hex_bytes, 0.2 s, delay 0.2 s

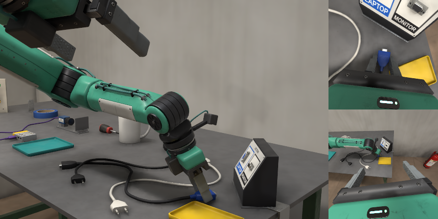R -79 9 467, 49 51 71, 84 -7 -53, 110. L 88 340 805, 39 91 12, 30 0 -95, 33. Camera 358, 0 18 98, 100 0 0

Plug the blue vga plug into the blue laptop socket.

8008008008008008000008707CD76B6F376076EFCF
